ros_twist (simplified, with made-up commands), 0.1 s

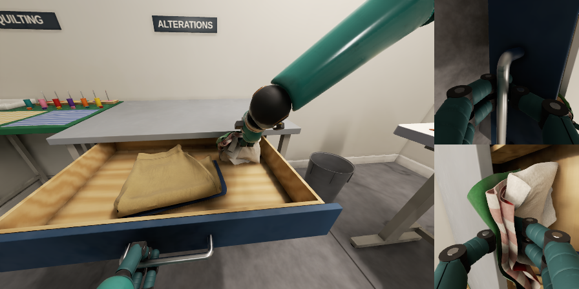R 637 -144 779, 78 -4 -62, -62 4 -78, 3, tips 0 -11 146, 12 9 148, -12 9 148. L 343 107 677, 85 0 -52, 52 -1 85, 0, tips 0 1 142, 12 -2 145, -12 -1 145. Base. Head -6 29. Camera 193 -9 990, 87 -9 -48, -10 -100 0

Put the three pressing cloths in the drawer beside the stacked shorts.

right_twist: {linear: {x: -0.059, y: 0.026, z: -0.024}, angular: {x: 0.00, y: -0.03, z: -0.16}}
right_gripper: {position: 0.000}
right_thumb: {thumb_x: 0.000, thumb_y: 0.000, thumb_z: 0.000}
right_index: {index_x: 0.000, index_y: 0.000, index_z: 0.000}
right_middle: {middle_x: 0.000, middle_y: 0.000, middle_z: 0.000}
left_twist: {linear: {x: 0.000, y: 0.000, z: 0.000}, angular: {x: 0.00, y: 0.00, z: 0.00}}
left_gripper: {position: 0.000}
left_thumb: {thumb_x: 0.000, thumb_y: 0.000, thumb_z: 0.000}
left_index: {index_x: 0.000, index_y: 0.000, index_z: 0.000}
left_middle: {middle_x: 0.000, middle_y: 0.000, middle_z: 0.000}
cmd_vel: {linear: {x: 0.000, y: 0.000}, angular: {z: 0.00}}
head: {pan: 0.00, tilt: 0.00}
